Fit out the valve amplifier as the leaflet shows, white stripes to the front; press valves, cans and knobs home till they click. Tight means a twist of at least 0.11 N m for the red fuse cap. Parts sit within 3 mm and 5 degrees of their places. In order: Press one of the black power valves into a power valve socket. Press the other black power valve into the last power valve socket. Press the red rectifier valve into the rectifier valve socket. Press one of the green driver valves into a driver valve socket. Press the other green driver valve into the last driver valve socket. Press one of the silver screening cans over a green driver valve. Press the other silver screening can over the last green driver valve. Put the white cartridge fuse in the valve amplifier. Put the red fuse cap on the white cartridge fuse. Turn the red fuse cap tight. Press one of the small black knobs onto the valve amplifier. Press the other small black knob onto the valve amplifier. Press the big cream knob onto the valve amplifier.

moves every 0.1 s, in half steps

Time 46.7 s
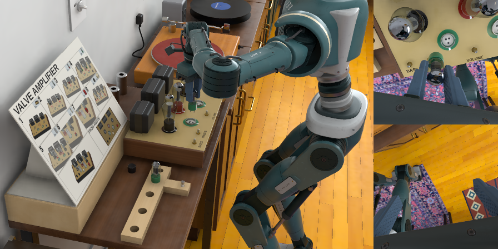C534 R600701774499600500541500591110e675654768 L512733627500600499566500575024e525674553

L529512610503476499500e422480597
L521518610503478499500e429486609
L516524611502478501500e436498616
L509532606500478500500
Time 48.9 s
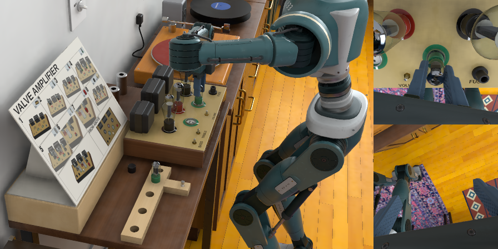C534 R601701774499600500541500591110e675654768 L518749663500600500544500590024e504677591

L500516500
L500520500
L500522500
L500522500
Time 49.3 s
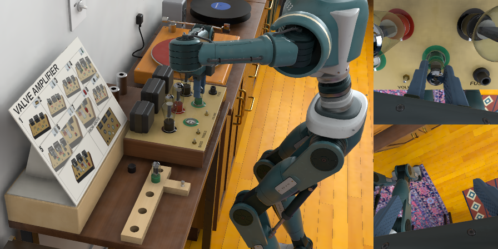C534 R601701774499600500541500591110e675654768 L518751663500600500544500590024e504678591

L500518500
L500514500
L500512500
L500508500
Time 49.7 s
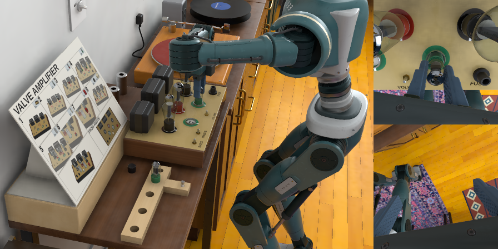C534 R601701774499600500541500591110e675654768 L518751663500600500544500590024e504678591

L500504500
L500500500
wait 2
L500500500500498500515
hold
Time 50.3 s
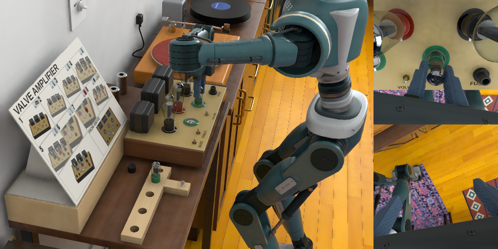C534 R600701774499600500541500591110e675654768 L518751663500600500544500590024e504678591

hold
hold
hold
hold
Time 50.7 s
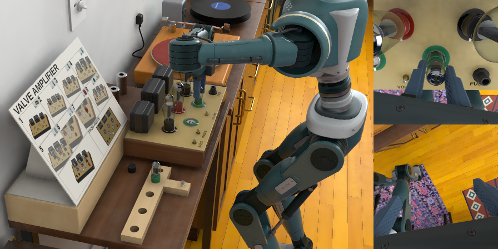C534 R600701774499600500541500591110e675654768 L518751663500600500543500590033e504678591

hold
hold
hold
hold
L500468500e501476498
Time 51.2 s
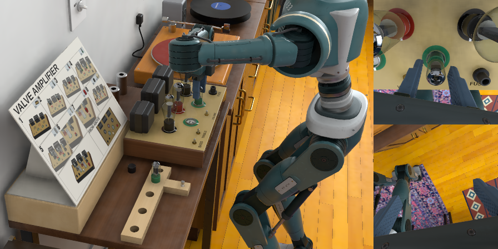C534 R600701774499600500541500591110e675654768 L518750663500600500543500590039e504678591

L501438496500498500500
L506436468500488500500
L514454435500476500500
L518468411500468500500
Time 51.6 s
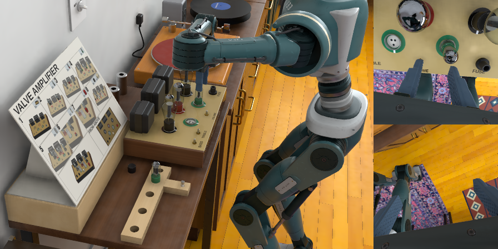C534 R600701774499600500541500591110e675654768 L520738654500600500532500595039e507672583

L519480402500464500500
L515490400500462500500
L508496400498462499500
L496500400498464499500
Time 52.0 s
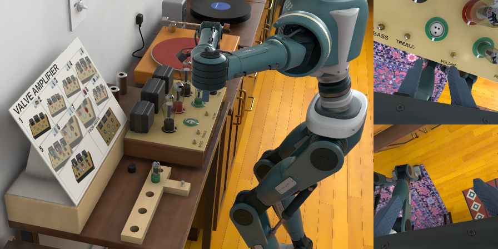C534 R600701774499600500541500591110e675654768 L522736633500600501506499600039e519673560

L489504400498464499500
L482510400498464499500
L474512401500462500500
L464516405500462500500
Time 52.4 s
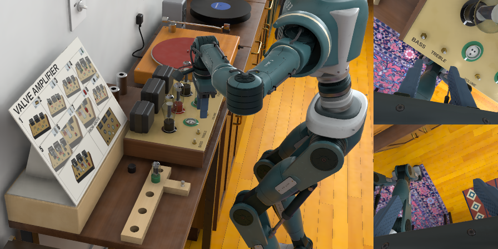C534 R600701774499600500541500591110e675654768 L518738612500600501479499598039e539678542

L458518408498464499500
L451522410497464501500
L443526415499462502500e547512483
L437530421499462502500e527510491
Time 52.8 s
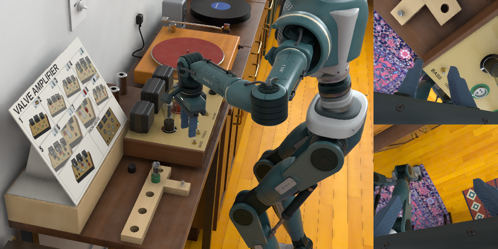C534 R601701774499600500541500591110e675654768 L507743594500600501453499588039e553680535

L430532428500464500500e506504499
L427532433500464500500e489500505
L430534439497466501500
L444526454497474501500
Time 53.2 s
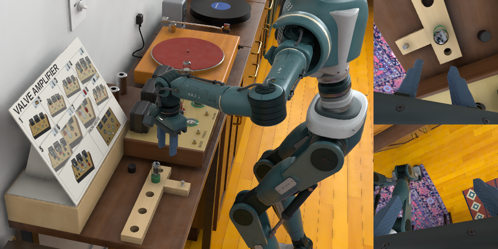C534 R600701774499600500541500591110e675654768 L492750580500600500433500574039e552681536

L463518469499482502500
L481508485
L493502496
L499500502500500500500
L500500500
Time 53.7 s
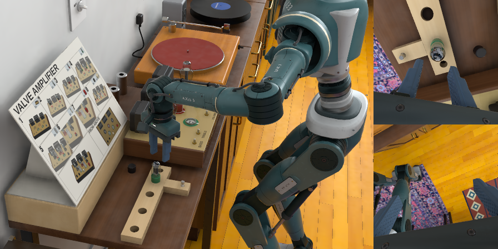C534 R600701774499600500541500591110e675654768 L489752577500600501428500570039e550680536

hold
L498502499
L493510493500496500500
L487520487500494500500
L489538488
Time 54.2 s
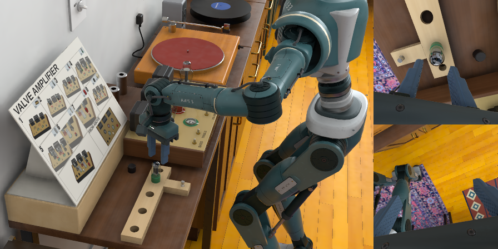C534 R600701774499600500541500591110e675654768 L487754576500600501427500568039e549680537

L493550493
L498544496499500502500
L499530497
L500514500
